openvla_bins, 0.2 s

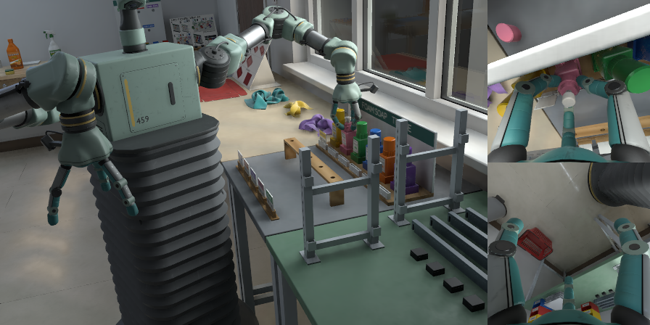R -276 77 906, 9 92 37, 82 -28 50, 142, tips 0 -82 147, 71 41 147, -71 41 147. L 357 -127 1631, 15 91 39, 44 29 -85, 27, tips 0 22 146, 18 -11 146, -19 -11 146. Base. Camera 620, -9 -92 -37

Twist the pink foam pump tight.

128 128 128 128 128 128 255 128 128 128 128 128 128 128 128 128 128 128 128 139 200 158 22 128 128 128 128 128 128 128 128 128 128 128 128
